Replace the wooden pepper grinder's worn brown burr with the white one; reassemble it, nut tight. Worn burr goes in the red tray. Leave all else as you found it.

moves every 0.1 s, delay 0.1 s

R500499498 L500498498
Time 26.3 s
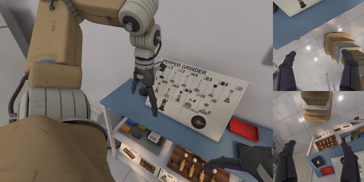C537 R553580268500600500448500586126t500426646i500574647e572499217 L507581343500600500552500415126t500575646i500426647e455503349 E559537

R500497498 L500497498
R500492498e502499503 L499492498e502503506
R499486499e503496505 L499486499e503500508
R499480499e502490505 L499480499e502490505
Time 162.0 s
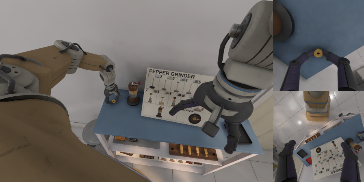C549 R540576285500600500425500566126t500426646i500574647e575500245 L463673378500600500430500429019t500517646i500482647e440564345 E541549

L500495498t500485494i500523490
L502481498500498500500
L504466499500495500500
L507454499500491500500
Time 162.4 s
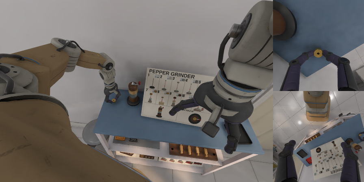C549 R540576285500600500425500566126t500426646i500574647e575500245 L464666378500600501432501427019t500517646i500482646e437560346 E541549

L511448499499488500500
L514446500499487500500
L517446500499486500500
L519447500499484500500e507477506
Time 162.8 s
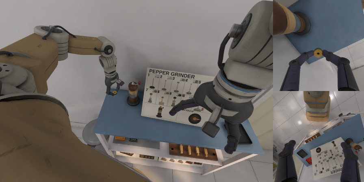C549 R540576285500600500425500566126t500426646i500574647e575500245 L470645379501600501447501415018t500517646i500482646e433550347 E541549

L520449500499483501500e514475507
L524451501499479501500e522471508
L528458501499475500500e526472507
L534474502500472500500e535479506
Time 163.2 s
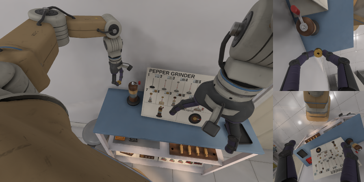C549 R540575285500600500425500566126t500426646i500574647e575500245 L479625380501600500475500403018t500517646i500482646e439538350 E541549

L537491503500472501500e543488505
L532499503500480501500e540496502
L520500501500492500500e524501501
L511498499
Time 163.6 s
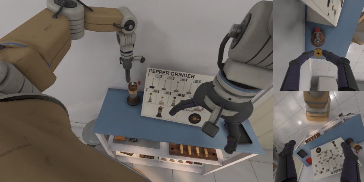C549 R540575285500600500425500566126t500426646i500574647e574500245 L492623381500600500502500400018t500517646i500482646e452535350 E541549

L504499498
L501498498501500500500
hold
hold
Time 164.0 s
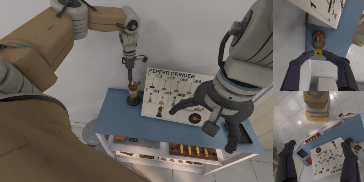C549 R540575285500600500425500566126t500426646i500574647e574500245 L493623381500600500503500400018t500517646i500482646e453535350 E541549

hold
L504500498
L508502498
L508504497
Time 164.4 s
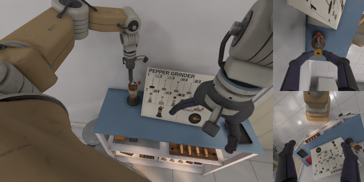C549 R540575285500600500425500566126t500426646i500574647e574500245 L495624381500600500502500400018t500517646i500482646e455536350 E541549

L505505497
L502503498
hold
hold
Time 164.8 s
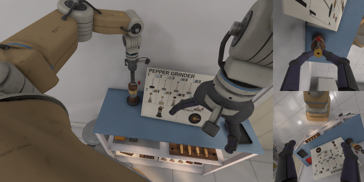C549 R540575285500600500425500566126t500426646i500574647e574500245 L496626381500600500502500400018t500517646i500482646e457537350 E541549

hold
L500499498
L500500498
L500502498
L499503498
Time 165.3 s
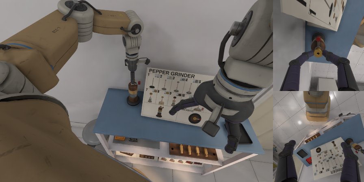C549 R540575285500600500425500566126t500426646i500574647e574500245 L496627381500600500502500400018t500517646i500482646e457537350 E541549

L499504498
L500498498
L500495498
hold
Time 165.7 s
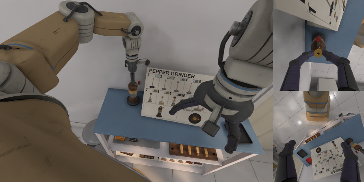C549 R540575285500600500425500566126t500426646i500574647e574500245 L496627381500600500502500400018t500517646i500482646e457538350 E541549

hold
hold
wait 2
L500496498
L500495498
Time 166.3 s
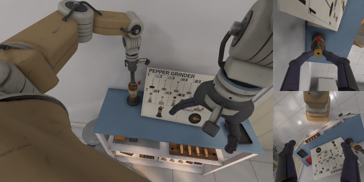C549 R540575285500600500425500566126t500426646i500574647e574500245 L496627381500600500502500400018t500517646i500482646e457537350 E541549

L500497498
L499501497
L499503497
L500503498
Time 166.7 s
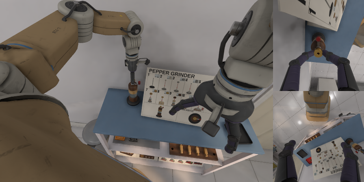C549 R540575285500600500425500566126t500426646i500574647e574500245 L496628381500600500502500400018t500517646i500482646e457538350 E541549

L500503498
L500503498
hold
hold
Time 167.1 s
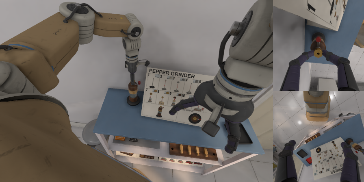C549 R540575285500600500425500566126t500426646i500574647e574500245 L496629381500600500502500400018t500517646i500482646e457539350 E541549

L500498498
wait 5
L500498498500523500500
L500498498500547500500
L500498498500558500500
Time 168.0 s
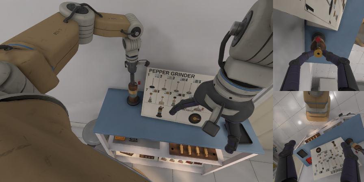C549 R540575285500600500425500566126t500426646i500574647e574500245 L496629381500600500481500402018t500517646i500482646e457538350 E541549

L500498497500559500500
L500498497500558500500e506490499
L500498497500559500500
L500498497500558500500
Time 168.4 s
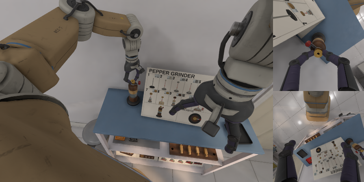C549 R540576285500600500425500566126t500426646i500574647e575500245 L496630381500600500413500450018t500517646i500482646e458535350 E541549

L500498497500558500500e503500500
L499498497500559500500
L499498497500558500500e502503500
L499498498500559500500e503504500
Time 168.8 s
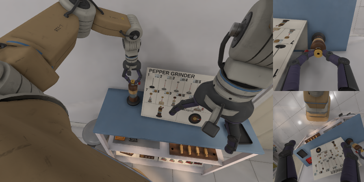C549 R540575285500600500425500566126t500426646i500574647e574500244 L496629381501600500405500533018t500517646i500482646e458533350 E541549

L499499498500557501500
L499499497500558501500e505502501
L499498497500558500500e502505500
L498498498500557500500
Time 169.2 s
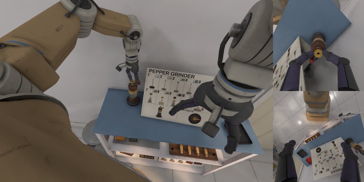C549 R540575285500600500425500566126t500426646i500574647e574500244 L496629381500600500463500593018t500517646i500483646e458534350 E541549

L498499498500557500500e503502501
L499499498501559500500
L499499498501558500500e503503499
L499498499500557500500
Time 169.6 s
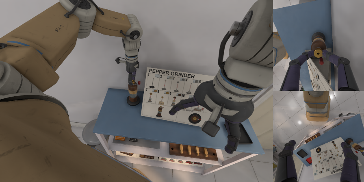C549 R540575285500600500425500566126t500426646i500574647e574500245 L496629382501600500545500589018t500517646i500482646e458533350 E541549

L499499499500553500500e503505501
L499499499501536500500
hold
hold
